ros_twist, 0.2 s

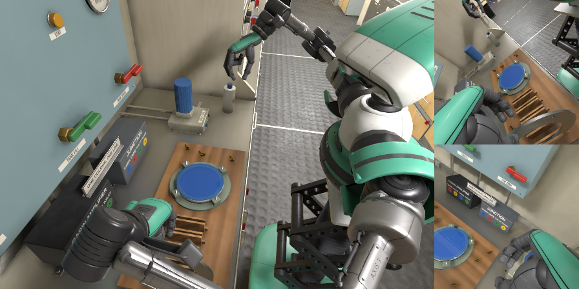R 417 -175 318, -6 24 -97, 97 26 0, 20, tips 15 29 125, 24 64 125, 6 64 126, -10 41 66, -22 39 59. L 467 390 244, 0 -1 -100, -5 100 -1, 26, tips 15 -26 124, 24 -67 125, 6 -68 125, -10 -40 66, -22 -39 59. Base. Camera 325 604 722, 14 -72 -68, -97 -23 4

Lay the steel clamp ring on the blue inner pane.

right_twist: {linear: {x: 0.000, y: 0.000, z: 0.000}, angular: {x: 0.00, y: 0.00, z: 0.00}}
right_gripper: {position: 0.020}
right_thumb: {thumb_x: 0.000, thumb_y: 0.000, thumb_z: 0.000}
right_index: {index_x: 0.000, index_y: 0.000, index_z: 0.000}
right_middle: {middle_x: 0.000, middle_y: 0.000, middle_z: 0.000}
right_ring: {ring_x: 0.000, ring_y: 0.000, ring_z: 0.000}
right_little: {little_x: 0.000, little_y: 0.000, little_z: 0.000}
left_twist: {linear: {x: 0.001, y: 0.013, z: -0.002}, angular: {x: 0.00, y: 0.00, z: 0.00}}
left_gripper: {position: 0.026}
left_thumb: {thumb_x: 0.000, thumb_y: 0.000, thumb_z: 0.000}
left_index: {index_x: 0.000, index_y: 0.000, index_z: 0.000}
left_middle: {middle_x: 0.000, middle_y: 0.000, middle_z: 0.000}
left_ring: {ring_x: 0.000, ring_y: 0.000, ring_z: 0.000}
left_little: {little_x: 0.000, little_y: 0.000, little_z: 0.000}
cmd_vel: {linear: {x: 0.000, y: 0.000}, angular: {z: 0.00}}
